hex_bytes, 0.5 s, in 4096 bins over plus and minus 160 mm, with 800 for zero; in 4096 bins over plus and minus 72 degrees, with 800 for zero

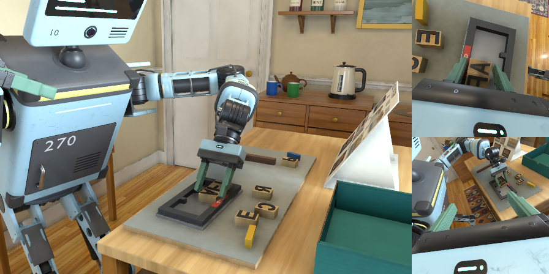R -306 96 623, 59 41 69, 73 9 -68, 110. L 15 377 791, -30 79 -54, -88 0 48, 57. Base. Camera 426, 0 29 96, 100 -1 0

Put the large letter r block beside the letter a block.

8008008008008008000008ED7E96B88298027CC6BF800800800
